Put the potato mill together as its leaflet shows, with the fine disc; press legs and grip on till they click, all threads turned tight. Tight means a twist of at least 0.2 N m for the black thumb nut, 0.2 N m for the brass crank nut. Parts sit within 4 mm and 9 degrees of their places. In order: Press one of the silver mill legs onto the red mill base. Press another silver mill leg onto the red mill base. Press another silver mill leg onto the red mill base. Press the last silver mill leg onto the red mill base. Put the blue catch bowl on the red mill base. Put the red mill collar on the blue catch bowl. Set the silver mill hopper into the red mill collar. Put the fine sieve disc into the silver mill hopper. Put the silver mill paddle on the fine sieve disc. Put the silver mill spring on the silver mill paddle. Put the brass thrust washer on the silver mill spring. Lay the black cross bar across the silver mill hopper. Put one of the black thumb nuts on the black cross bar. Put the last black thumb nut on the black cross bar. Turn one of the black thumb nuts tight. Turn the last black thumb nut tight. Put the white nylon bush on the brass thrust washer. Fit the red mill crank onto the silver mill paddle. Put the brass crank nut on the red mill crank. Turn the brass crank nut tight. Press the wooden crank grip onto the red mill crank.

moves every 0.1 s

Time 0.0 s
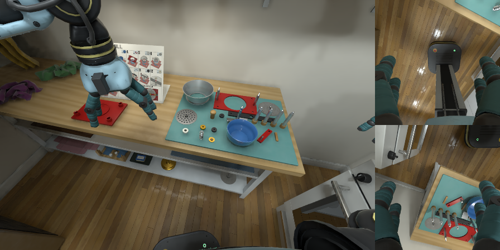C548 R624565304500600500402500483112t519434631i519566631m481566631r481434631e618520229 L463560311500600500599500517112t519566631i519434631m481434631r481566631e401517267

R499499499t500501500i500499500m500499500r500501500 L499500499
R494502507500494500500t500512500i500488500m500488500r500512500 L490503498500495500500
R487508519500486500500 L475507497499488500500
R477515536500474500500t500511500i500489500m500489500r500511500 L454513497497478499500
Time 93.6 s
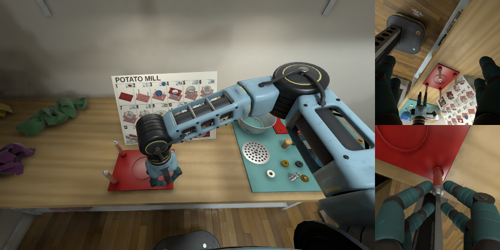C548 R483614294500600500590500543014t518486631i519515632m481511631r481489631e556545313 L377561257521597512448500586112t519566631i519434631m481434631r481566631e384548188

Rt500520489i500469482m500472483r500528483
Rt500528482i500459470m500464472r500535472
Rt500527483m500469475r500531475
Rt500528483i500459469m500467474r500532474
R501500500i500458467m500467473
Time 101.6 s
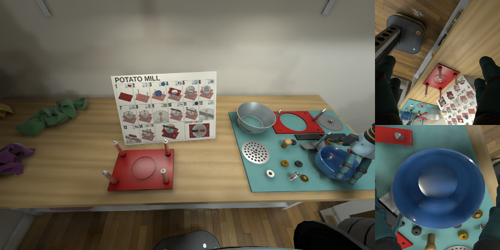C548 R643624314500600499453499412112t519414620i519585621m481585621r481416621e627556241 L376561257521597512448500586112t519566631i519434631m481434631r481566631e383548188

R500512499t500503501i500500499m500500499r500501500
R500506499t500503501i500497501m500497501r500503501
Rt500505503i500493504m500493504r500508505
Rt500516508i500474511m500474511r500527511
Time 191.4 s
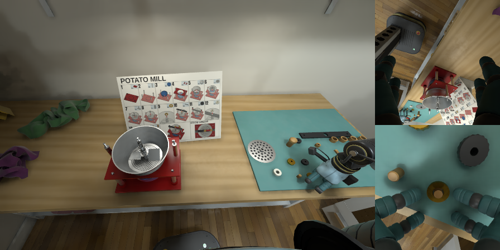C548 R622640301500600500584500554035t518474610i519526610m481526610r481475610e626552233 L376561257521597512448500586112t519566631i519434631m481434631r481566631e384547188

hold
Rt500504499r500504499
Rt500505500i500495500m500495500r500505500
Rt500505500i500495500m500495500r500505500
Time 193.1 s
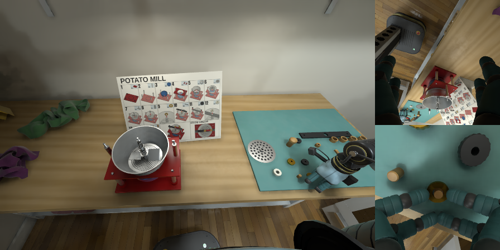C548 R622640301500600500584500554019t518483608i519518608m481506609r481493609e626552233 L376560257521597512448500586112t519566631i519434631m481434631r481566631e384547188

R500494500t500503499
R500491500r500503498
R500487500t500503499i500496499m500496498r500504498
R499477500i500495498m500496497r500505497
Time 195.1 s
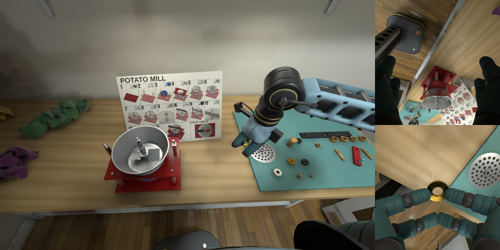C548 R545597311501600500580499559015t519485609i519516608m481506608r481495608e615547283 L376560257520597512448500586112t519566631i519434631m481434631r481566631e384547188

R421483496
R421483495500498501500
R422484495501498501500
R422484495501498501500
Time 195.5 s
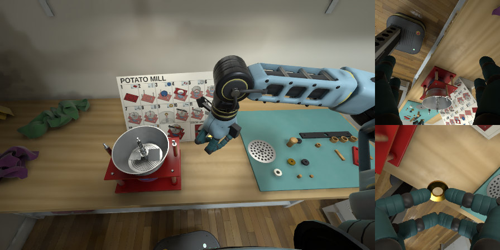C548 R518591310501600500579499561015t519485609i519516608m481506608r481495608e594542303 L377560257520597512448500586112t519566631i519434631m481434631r481566631e384547188

R422484495501498502500
R422483495e423486521
R422483494500498502500e423484512
R422484495e422487505
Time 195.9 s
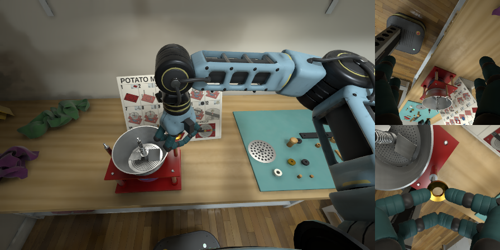C548 R492585309501600500578499563015t519485609i519516608m481506608r481495608e568538311 L377560257520597512448500586112t519566631i519434631m481434631r481566631e384547188

R425485495501498501500e425488497
R439492495t500506497i500490493m500492494e440494494
R457499496
R477504497501499502500
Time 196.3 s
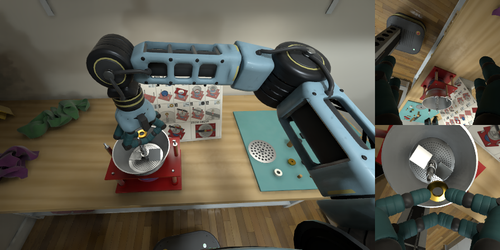C548 R470582308501600500577499564015t519485609i519516608m481506608r481495608e546535310 L377561257521597512448500586112t519566631i519434631m481434631r481566631e385547188

R491504499
R499503499
hold
hold
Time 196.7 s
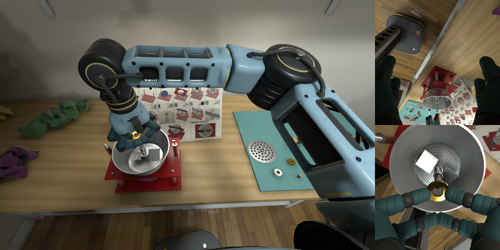C548 R467584307500600500576500565015t519485609i519516608m481506608r481495608e543535309 L377560257521597512449500586112t519566631i519434631m481434631r481566631e384547188

hold
hold
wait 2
R502499499
R503499499
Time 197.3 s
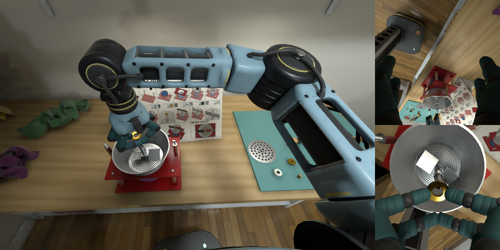C548 R467584307500600500576500565015t519485609i519516608m481506608r481495608e544535309 L377560257521597512448500586112t519566631i519434631m481434631r481566631e384547188

hold
R502499499
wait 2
R501502499
R501505499
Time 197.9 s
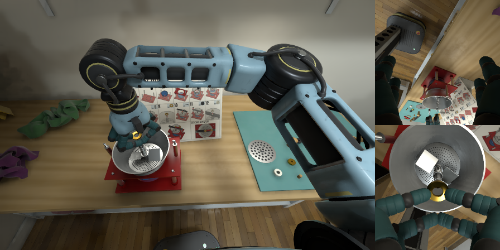C548 R467584307500600500576500565015t519485609i519516608m481506608r481495608e544536309 L377560257521597512448500586112t519566631i519434631m481434631r481566631e384547188

R501507499499500500500
R501507499
R502508499
R502509499
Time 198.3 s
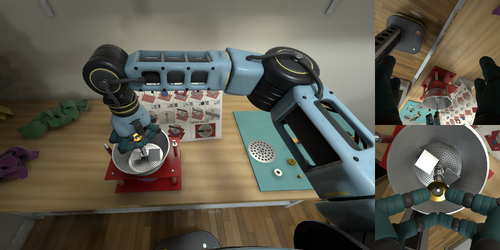C548 R467586307500600500576500565015t519485609i519516608m481506608r481495608e544537310 L377560257521597512448500586112t519566631i519434631m481434631r481566631e384547188

R502511499
R501513499
R501515499
R501517499
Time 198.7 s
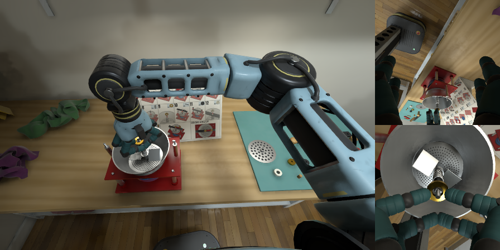C548 R467591307500600500576500565015t519485609i519516608m481506608r481495608e544539310 L377560257521597512448500586112t519566631i519434631m481434631r481566631e384547188

R502516499
R502514499
R501510499
R501507499
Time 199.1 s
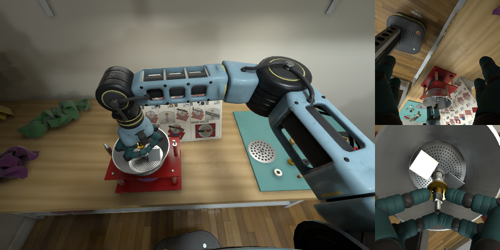C548 R467596307500600500576500565015t519485609i519516608m481506608r481495608e544541310 L377560257521597512448500586112t519566631i519434631m481434631r481566631e384547188

hold
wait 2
Rt500505497i500492495m500494496r500506496
R501498499t500502499i500497499m500498499r500502499
R501497499t500499500i500501500m500501500r500499500
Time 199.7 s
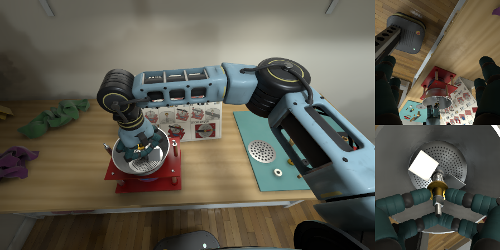C548 R467597307500600500576500565015t519485609i519516608m481506608r481494608e544542311 L377560257521597512448500586112t519566631i519434631m481434631r481566631e384547188

R501495499t500496500i500503500m500503500r500497500
R502484499t500494500i500506500m500505499r500495499
R502469500t500489502i500511503m500518501r500482501
R504453501500502500500t500492501i500508502
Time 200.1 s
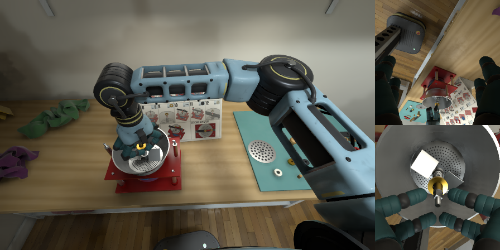C548 R467594307500600499576500565023t519480609i519519609m481510608r481491608e544540310 L377560257521597512448500586112t519566631i519434631m481434631r481566631e384547188

R510445503500504500500i500505501r500486501
R529458510500513500500t500499500
R549478519500522500500m500503500r500497500
R565501525500530500500
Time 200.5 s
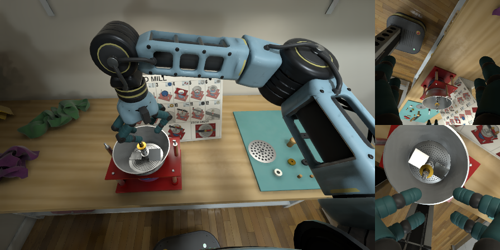C548 R473578310499600500582501558036t519474610i519526610m481525610r481475610e552533310 L377561257521597512448500586112t519566631i519434631m481434631r481566631e385547188

R572514528500533499500
R573521528500533499500
R572524528500533499500
R571524527500533499500
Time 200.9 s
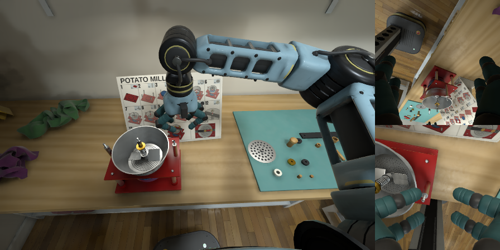C548 R499583321499600500598501519036t519474610i519526610m481526610r481475610e575537309 L377560257521597512448500586112t519566631i519434631m481434631r481566631e384547187

R572524527499534499500
R572524528499534499500e554512477
R573525528500534499500e549510474
R573525528500534499500
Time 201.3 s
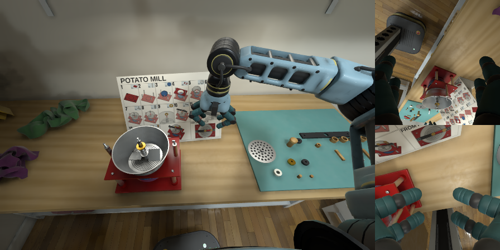C548 R523591331499600500598501479036t519474610i519526610m481526610r481475610e594542302 L377560257521597512448500586112t519566631i519434631m481434631r481566631e384547188

R573525528500533499500
R572524528500533499500
R572525528500533499500
R572525528500534499500
